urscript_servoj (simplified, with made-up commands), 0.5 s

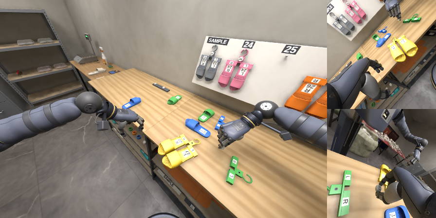R joints 74 75 -80 103 132 -77 -90, 406 -279 92, 0 20 -98, -33 93 18, 7, tips 15 31 124, 15 61 126, 7 45 63, -10 43 56, -22 42 51. L joints 81 58 -78 120 88 -59 1, 465 137 133, 0 0 -100, -50 87 0, 61, tips 15 -9 124, 24 -84 125, 6 -85 125, -10 -40 66, -22 -39 60. Torso joints 671. Base. Head -1 40. Camera 135 -2 542, 77 -1 -64, -2 -100 0
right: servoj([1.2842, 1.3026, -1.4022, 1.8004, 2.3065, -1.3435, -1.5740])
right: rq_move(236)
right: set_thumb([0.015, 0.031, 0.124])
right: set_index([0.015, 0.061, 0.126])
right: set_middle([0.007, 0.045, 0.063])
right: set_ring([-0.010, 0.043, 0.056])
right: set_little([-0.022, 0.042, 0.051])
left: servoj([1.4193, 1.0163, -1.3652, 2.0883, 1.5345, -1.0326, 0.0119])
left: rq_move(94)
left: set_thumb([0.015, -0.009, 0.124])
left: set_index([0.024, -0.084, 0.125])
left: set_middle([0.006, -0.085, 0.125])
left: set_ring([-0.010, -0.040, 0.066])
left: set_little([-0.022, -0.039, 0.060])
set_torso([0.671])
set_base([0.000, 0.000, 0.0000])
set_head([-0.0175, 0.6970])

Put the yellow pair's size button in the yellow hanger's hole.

right: servoj([1.3315, 0.9351, -1.4344, 1.5638, 2.2279, -1.6601, -2.0825])
right: rq_move(255)
right: set_thumb([0.016, 0.037, 0.123])
right: set_index([0.016, 0.055, 0.125])
right: set_middle([0.007, 0.044, 0.066])
right: set_ring([-0.010, 0.042, 0.058])
right: set_little([-0.021, 0.041, 0.053])
left: servoj([1.4189, 1.0168, -1.3650, 2.0881, 1.5360, -1.0323, 0.0107])
left: set_thumb([0.014, -0.010, 0.124])
left: set_middle([0.006, -0.084, 0.125])
left: set_little([-0.021, -0.040, 0.059])
set_base([0.000, 0.000, -0.0001])
